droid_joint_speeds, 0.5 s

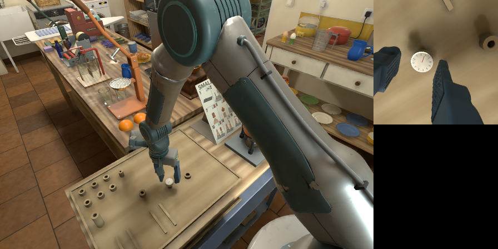R joints 5 46 110 1 23 53, 539 -40 73, 0 0 -100, 85 53 0, 45. Torso joints 312. Base. Camera 148 234 738, 52 -55 -66, -74 -67 -3

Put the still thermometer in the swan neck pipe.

[0.01, 0.07, -0.02, 0.00, -0.05, -0.01, 0.50, 0.000, 0.000, 0.000, 0.000]
